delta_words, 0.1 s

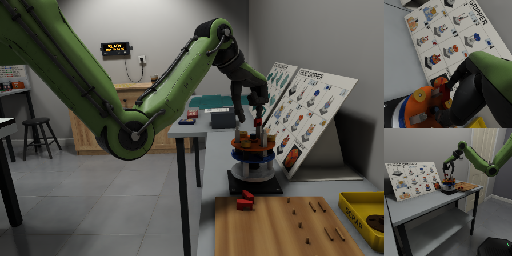R 142 166 680, 10 99 -10, 80 -2 59, 29, tips 15 16 124, 15 78 125, 6 43 74, -10 40 66. Base. Camera 352, -1 27 96, 100 5 0

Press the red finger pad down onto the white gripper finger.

R down 9 near 1 tipnear 1 tipleft 1 close 1t500499500i500498500m500500500r500500499 B500500500
